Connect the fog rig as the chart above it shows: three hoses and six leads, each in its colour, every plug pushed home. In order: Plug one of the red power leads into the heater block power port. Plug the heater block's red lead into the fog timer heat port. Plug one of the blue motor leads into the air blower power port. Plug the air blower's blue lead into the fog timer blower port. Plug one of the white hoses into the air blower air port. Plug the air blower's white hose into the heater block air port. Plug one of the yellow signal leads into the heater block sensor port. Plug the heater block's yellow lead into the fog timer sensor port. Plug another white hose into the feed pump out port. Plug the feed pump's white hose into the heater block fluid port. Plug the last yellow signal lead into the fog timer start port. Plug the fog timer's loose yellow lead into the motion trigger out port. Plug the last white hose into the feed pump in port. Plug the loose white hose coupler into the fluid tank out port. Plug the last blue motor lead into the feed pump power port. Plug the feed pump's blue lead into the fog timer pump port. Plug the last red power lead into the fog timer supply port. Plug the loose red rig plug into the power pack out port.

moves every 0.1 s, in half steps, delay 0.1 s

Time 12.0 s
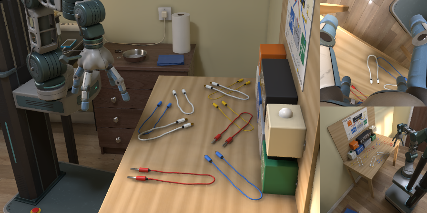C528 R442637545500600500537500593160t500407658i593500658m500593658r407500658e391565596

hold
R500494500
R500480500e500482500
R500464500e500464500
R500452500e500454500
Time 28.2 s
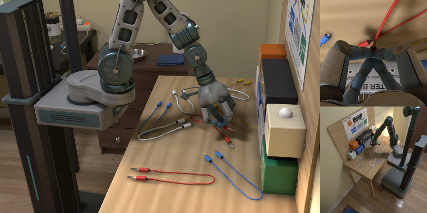C528 R545673551539591491580471553005t500484653i513500653m500508650r491500651e479554557

R535510495494480459500e513524483
R545514495495492455500e533534499
R545512495497498466500e532534502
R537508493499500481500e527528501
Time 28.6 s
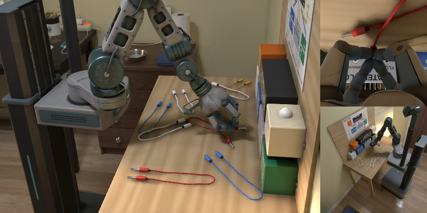C528 R553675551564577494561454565005t500484653i512500653m500508650r491500651e481558553

R526506495e517518498
R517504498t500522486i468500474m500474479r526500478
Rt500517490i474500481m500480486r520500485
R501500498t500512494i481500488m500487492r513500492
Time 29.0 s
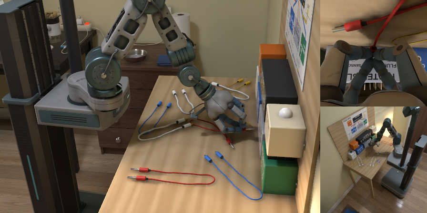C528 R558676550568573493559451565005t500484653i513500653m500508650r491500651e485562553

Rt500508497i487500493m500493497r507500496
Rm500493496
R500500500m500492495
hold
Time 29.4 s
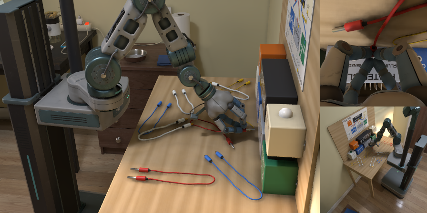C528 R558676550568573493559451565007t500483654i513500654m500509651r490500652e485562553

hold
hold
hold
hold
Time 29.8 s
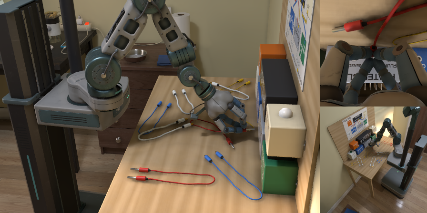C528 R559676550568573493559451565006t500483654i513500654m500509651r490500652e485563553

hold
hold
hold
R502500501499500502500
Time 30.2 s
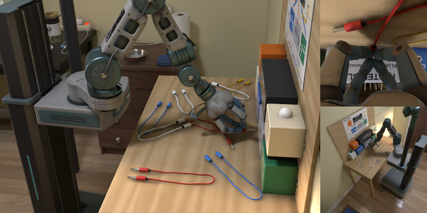C528 R559676550568573493559451565007t500483654i513500654m500509651r490500652e485563553

R510500501502494517500
R516498500506488531500
R515496500506488524500t500510494i485500490m500489493r511500493
R508496500t500513493i480500487m500485490r515500490
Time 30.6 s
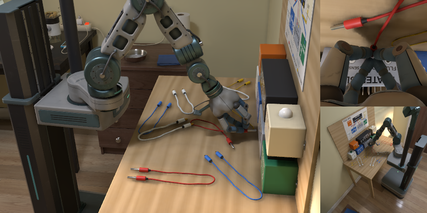C528 R561676550558582498562458567007t500483654i513500654m500509651r490500652e484562550

R513498499i481500488m500486491
R522500496t500508496i487500492m500492495r508500495
R522500494
R518496494
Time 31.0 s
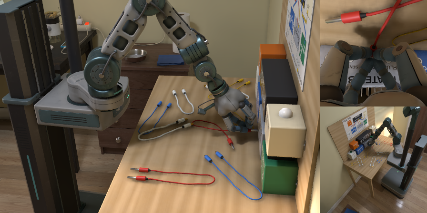C528 R564676549556583500561459567007t500483655i512500653m500509651r490500651e486562549

R516496494
R518498494499502498500t500510494i485500490m500489493r511500493
R519500497499506487500t500513492i480500487m500485490r515500490
R518500496499512473500t500517490i476500483m500481486r519500486
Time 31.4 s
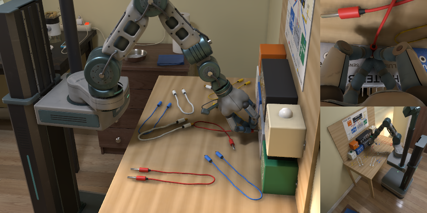C528 R566675549556583499562459567007t500483654i513500653m500509651r490500651e487563548

R516502496497516466500t500520488i472500479m500477483r523500483
R518500494495516464500t500517490i476500483m500482487r519500487
R524498494495514465500t500520488i472500479m500478484r522500484
R528496495495510472500t500522486i468500475m500475480r526500480
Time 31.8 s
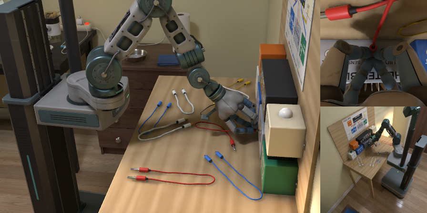C528 R568675548573568491558447562006t500483654i514500654m500508650r490500651e490565553

R526496497496506482500t500525484i464500470m500471476r529500476
hold
Rm500472476
hold
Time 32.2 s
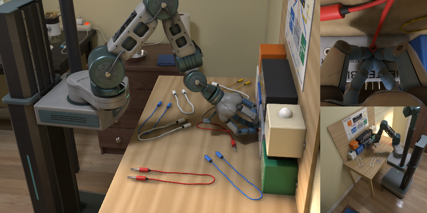C528 R570675548578562487555443561006t500483654i514500654m500507650r491500650e494568557

R502502501500500500500
hold
hold
hold
R500500500
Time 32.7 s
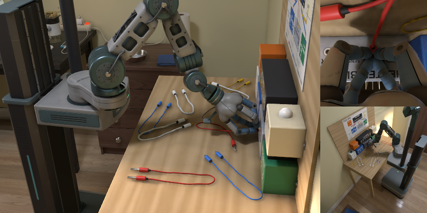C528 R570675548578562487555443561006t500483654i514500654m500507650r491500650e494568557

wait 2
Rm500473476r527500476
hold
R504498499t500522486i468500475m500478481r522500481
R511496497t500510495i484500490m500494495r507500495
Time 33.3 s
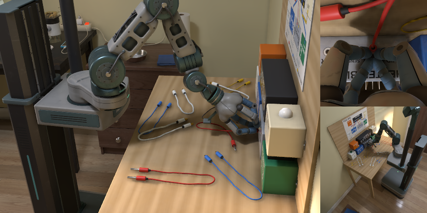C528 R570675548578562487555443561005t500483654i514500654m500507650r491500650e494568558

R513494497t500497502i504500501m500514505r488500505
Rt500493504i511500504m500520508r481500508
R502496501499500502500t500491504i512500504
R493496502500500508500t500492503i512500504m500519508r481500508
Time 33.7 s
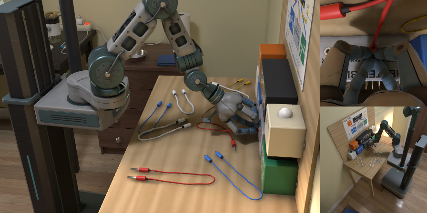C528 R570675548577562487556443561011t500481655i517500655m500511650r489500650e494568557

R485496502499502512500t500497501i505500502m500518508r481500508
R481496503500502515500t500501500i501500500m500516507r484500507
R485498502501500513500i498500499r488500505
R492500500t500501499r494500502
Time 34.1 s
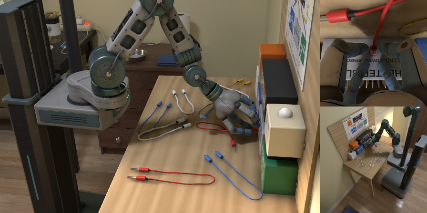C528 R566674548572568487561448560034t500474658i527500658m500527658r472500658e490564557

R498500499499500502500m500502501r498500501
Rm500498500r502500500
Rt500501500i499500500m500495499r505500499
R502502501t500502499i496500498m500491496r509500496
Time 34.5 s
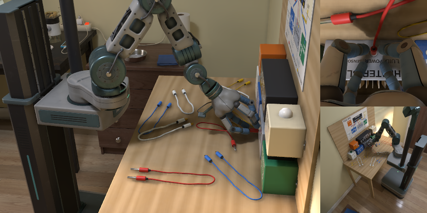C528 R565674548570570487562450560037t500475657i525500657m500532660r468500660e489564557

R502506499t500501500i499500500m500495498r506500498
R504508499m500497499r504500499
R504508499m500499500
R502506501
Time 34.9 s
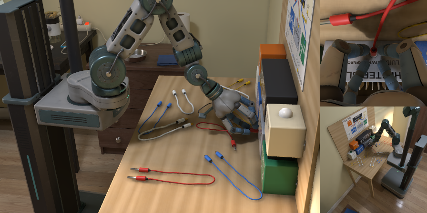C528 R566675548570570487562450560030t500476657i524500657m500525658r475500658e490564557

R500504500
hold
Rt500501500i499500500m500498500r502500500
Rt500510500i489500500m500489500r506500500
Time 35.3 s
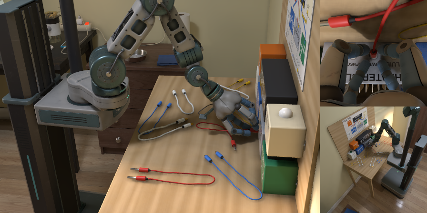C528 R566676548570570487562450560029t500476657i524500657m500524658r476500658e491565557

hold
Rt500505500i495500500m500494500r506500500
Rt500498499i501500499m500497499r506500499
Rt500508497i489500495m500491496r508500496
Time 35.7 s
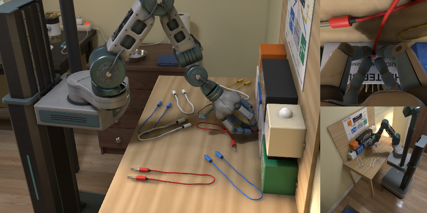C528 R566676548570571487562450560014t500482658i519500659m500515658r483500658e491565557

Rt500508497
Rm500494497
R504498499500500500500
R509498498
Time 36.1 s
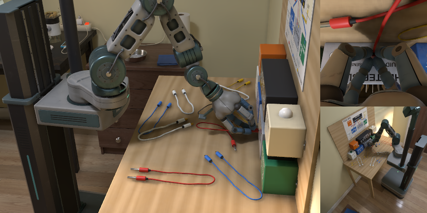C528 R565676548569571487562450560006t500484658i516500658m500510655r488500655e491565557

R515496498
R523496498
R528494497
R525496498
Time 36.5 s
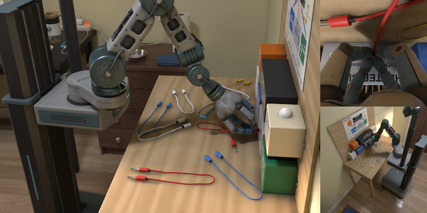C528 R566676548568572487563451560007t500484658i517500658m500510655r488500655e491565556

R525498498
R525496498
R523490498
hold
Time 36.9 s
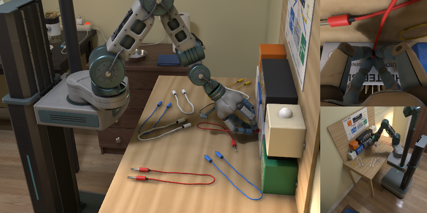C528 R567676548568572487563452560007t500483658i517500658m500510655r488500655e491565556

R523496498
hold
Rt500508496i487500494m500495497r503500498
Rt500509496i486500494m500494497r504500498
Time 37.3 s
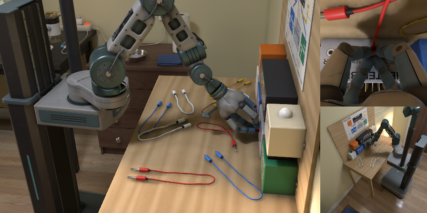C528 R569675548569571487563451560007t500484658i518500658m500509655r488500655e491565556

Ri485500493m500493496r506500497
Rt500510496i484500492m500493496r507500497
R502504501t500508496i487500493m500495497r504500498
R489506501t500501498i495500496m500504500r497500500
R485508502t500494500i504500499m500513503r489500503
R481508503r491500503
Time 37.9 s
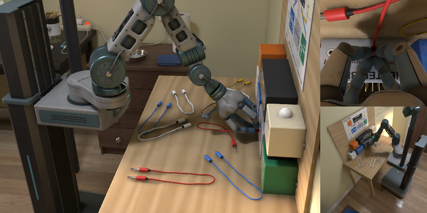C528 R568675548570570487562450561009t500483657i518500657m500511655r486500655e491565556

R481506503t500491501i508500500m500512502r490500502
R489498503t500496501i503500501m500504501r497500501
R484492504t500494500i507500500m500507500r493500500
R478486504
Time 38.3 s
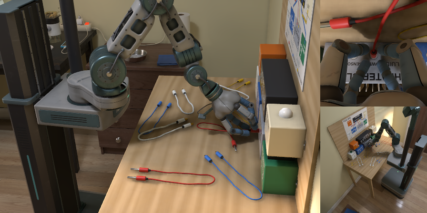C528 R565676549570571487562450560029t500475658i524500657m500523658r477500657e491565557

R476482504500502500500i504500500
R481482503500506500500
R482484506499520502500e481492526
R480484505499538502500e480500542
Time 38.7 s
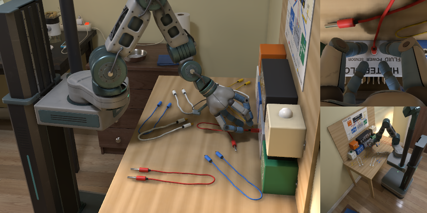C528 R560672549569571485564450558037t500472657i528500657m500528657r472500657e486561558

R481482503500550500500e497504557
R487484503499556498500e510506563
R493490502498558499500
R492492500498558499500
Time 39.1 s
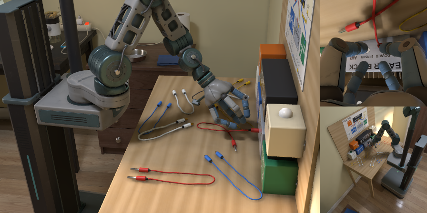C528 R556669549559571462581450532038t500472657i529500657m500528657r472500657e485561568

R492492500498558499500
R494494500500556500500
R496496501500556500500
R494498498498556499500
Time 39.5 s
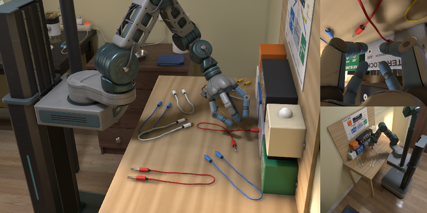C528 R554667549539571441587450497038t500472657i529500657m500528657r472500657e491564578

R496502499498556501500
R497504497499556502500
R496508491500552500500
R497516489500548500500
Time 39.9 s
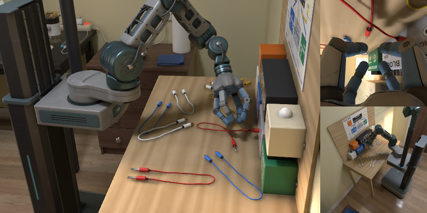C528 R552668548512571431578450462038t500472657i529500657m500528657r472500657e501570585

R497520489500534500500
R498520491
R498512493
hold
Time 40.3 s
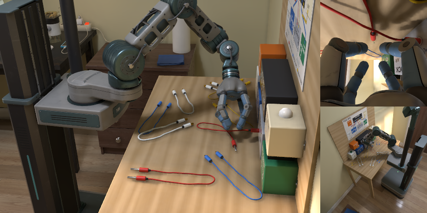C528 R551671546498571430569450448038t500472657i529500657m500528657r472500657e508577587

hold
hold
R499500498t500501500i499500500m500499500
R498506491t500503499i495500498m500495498r505500498
R498514483t500512495i481500492m500481492r518500492
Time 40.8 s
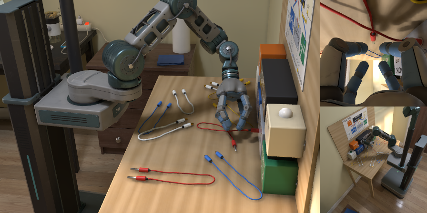C528 R551672545498571430570450448037t500472657i528500657m500528657r472500657e509577587

R498526475504500499500t500504499i493500498m500493498r507500498
R497534472506498500500t500511495i484500492m500484492r516500492
R497532479t500499501i501500502m500501502r498500502
R499524489t500494503i510500505m500510505r491500505
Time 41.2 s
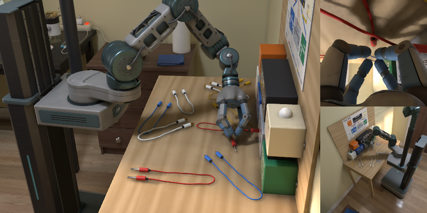C528 R551678540499573431570451447011t500483653i513500651m500513651r487500651e510578583

R501520498i514500506
R500520500i512500504
R500518500i509500503
R500516500t500505500i499500502m500495500r505500500
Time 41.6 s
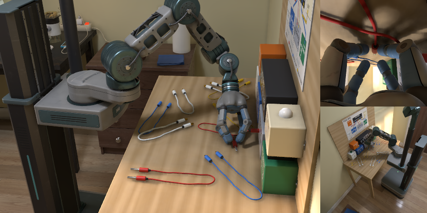C528 R551682539499573432569451447030t500475657i524500657m500524657r476500657e511580583

R500514500i497500499m500496498r504500498
R500514500t500513493i479500489m500477488r523500488
R500512500t500523485i464500475m500462474r538500474
R501512498t500528481i458500467m500460468r540500469
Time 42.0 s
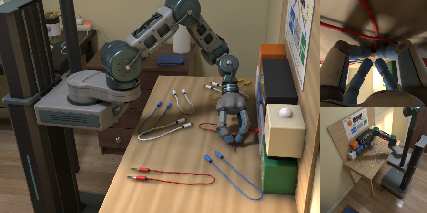C528 R551683540499573432569451447010t500482655i518500655m500511652r489500651e512581583

Rt500526483m500469474r531500475
R498510499i461500469
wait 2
R501500498
R498488499
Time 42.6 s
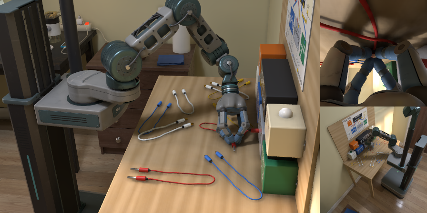C528 R551683540500573432569451447006t500483654i516500654m500509651r492500651e512582583

R498480499
R499472502500498500500t500524485i463500472m500472478r528500478
R498458506500490500500i463500471m500471477r528500477
R493442511500482500500t500526484i461500469m500469475r530500475
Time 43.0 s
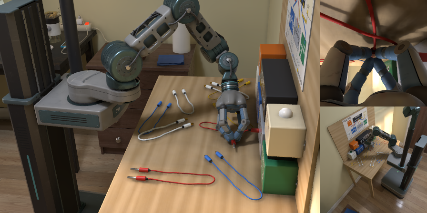C528 R551680540500573432570452448006t500483654i516500654m500509651r492500651e510579582

R489432518500468500500t500521488i466500476m500474481r525500481
R486430521500454500500t500516491i473500483m500481487r518500487
R485438525498448501500t500511495i480500489m500488493r511500493
R485446525498448501500
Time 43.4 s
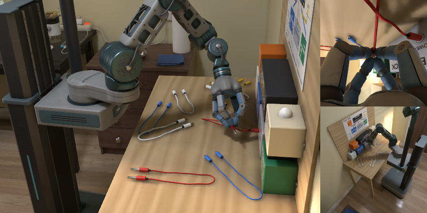C528 R549666543516573434580452465007t500483654i517500655m500509652r492500651e497567580

R489452524500448500500t500515492i475500484m500483488r516500489
R488456522500446500500t500518489i471500480m500479484r521500485
R490458520500446500500t500521487i467500477m500475481r524500482
R494460521499448502500t500524485i463500472m500472477r528500478
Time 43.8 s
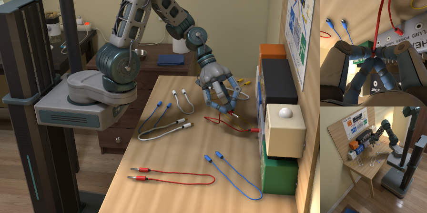C528 R547656549540573444587451500007t500483655i517500655m500509652r491500651e480556573

R499460520499448502500t500526483i460500468m500469473r531500474
R501462519502448501500e422488427
R507462519502448501500
R514462516502448501500i464500470m500469473
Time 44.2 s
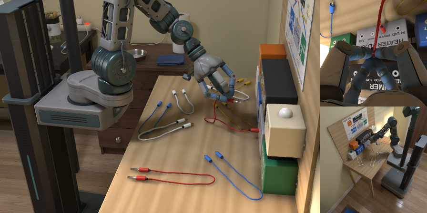C528 R547647554558573464581452533004t500485653i513500653m500509651r492500651e464552559

R537466516500454500500t500520487i469500474m500467473r531500474
R550470507500464500500
R541480501502480501500t500494506i507500506m500506506r493500506
hold
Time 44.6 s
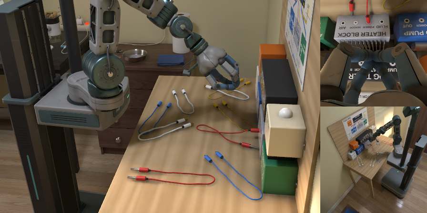C528 R554640557567573484566452558000t500490652i509500651m500509652r492500651e456551551

Rt500497504i505500505m500504504r495500505
R501500498t500506497i491500496m500490495r509500496
Rt500501500i501500501m500500501r499500501
R500500500t500506497i491500495m500490495r509500495
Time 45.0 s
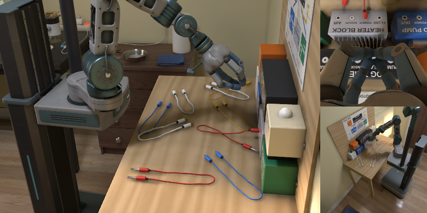C528 R556639557567573487564452560007t500486656i513500656m500512656r488500656e456551551

Ri492500496r508500496
Rt500502498i495500497m500495496r505500497
Rt500492501i506500500m500506500r494500500
Rt500485502i515500502m500515502r485500502
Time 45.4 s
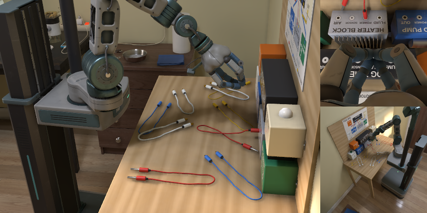C528 R556639557567573487564452559005t500488655i511500655m500511656r489500655e456551551

Rt500485502i516500502m500516502r483500502
Ri512500502
hold
hold
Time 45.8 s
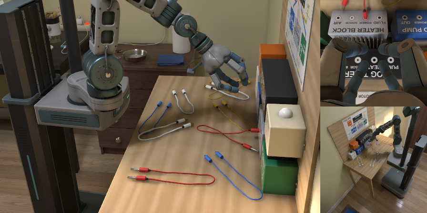C528 R556639557567573487564452559036t500472657i527500657m500527657r473500657e456551551

Rm500501500
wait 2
R494496500
R485494502
R478512504501500504500
R478542506502500509500
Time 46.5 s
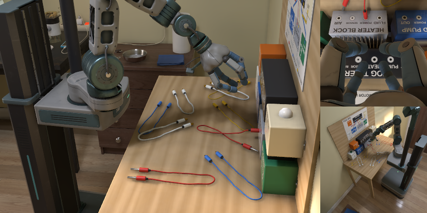C528 R555638558567573487564452559038t500471657i528500658m500528658r471500657e455550550

R486576505501500511500
R496598501501500511500
R502596499502500509500
R502576501502500507500
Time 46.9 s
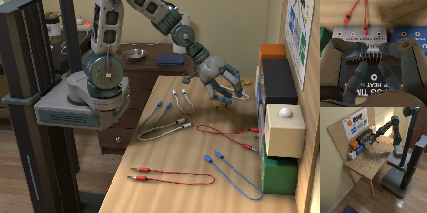C528 R552652558562578488568456559038t500471657i528500658m500528658r471500657e462552553

R500550500
R500528500
R500512500
hold
